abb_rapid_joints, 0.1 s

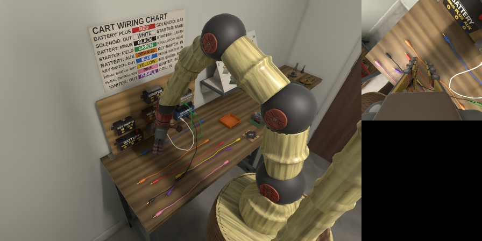R joints 8 14 38 98 23 26 -68, 564 -29 1042, 12 15 -98, 64 -77 -4, 21. Torso joints 401. Camera 45 434 1833, 47 -59 -65, -78 -63 1
MoveAbsJ [8.2,14.2,37.8,98.0,23.0,25.6,-68.1], vmax, fine, tool0;
g_MoveTo 20.6;
Set_torso [400.9];

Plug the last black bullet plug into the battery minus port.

MoveAbsJ [3.6,12.3,40.1,99.1,25.2,26.6,-77.4], vmax, fine, tool0;
